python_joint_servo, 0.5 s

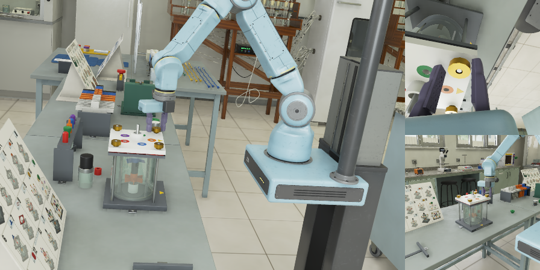R joints 20 31 31 116 -37 46 -99, 506 31 985, 0 0 -100, -91 -41 0, 38. Torso joints 565. Base. Camera 664 1474 1421, -19 -94 -29, -98 16 12
arm.servo_j([0.343, 0.547, 0.541, 2.021, -0.644, 0.796, -1.722])
arm.gripper.move(0.038)
torso.move(0.565)
base.move(0.000, 0.000, 0.000)

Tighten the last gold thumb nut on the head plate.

arm.servo_j([0.480, 0.617, 0.718, 1.986, -0.820, 0.877, -2.446])
